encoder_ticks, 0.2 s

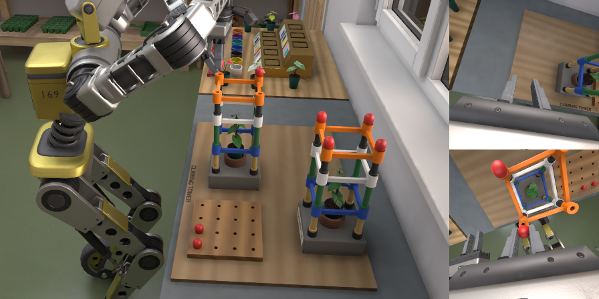R joints 129 25 -97 93 -54 98 -94, 387 -71 356, 0 1 -100, -31 -95 -1, 21. L joints 129 47 -114 133 -99 68 -103, 410 135 236, 52 -10 -85, -18 -98 0, 30. Torso joints 326. Base. Camera 221 -1229 854, 13 82 -56, 99 -14 3
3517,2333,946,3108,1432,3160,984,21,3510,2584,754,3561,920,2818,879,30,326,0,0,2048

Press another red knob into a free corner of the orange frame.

3510,2338,942,3120,1425,3151,986,0,3510,2584,754,3561,920,2818,879,30,326,0,0,2048
